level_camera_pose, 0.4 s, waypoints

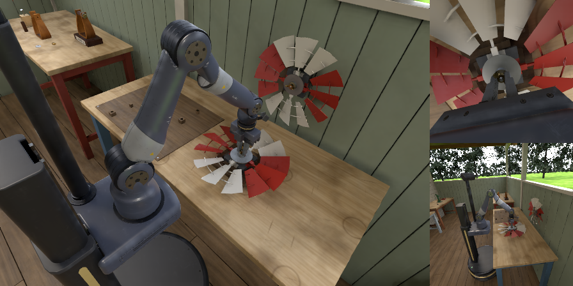R 139 699 722, 0 100 0, 72 0 -69, 17. Base. Camera 779, 3 68 73, 100 -4 0
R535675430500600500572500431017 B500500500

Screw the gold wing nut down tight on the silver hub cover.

R535675431500600500569500428000
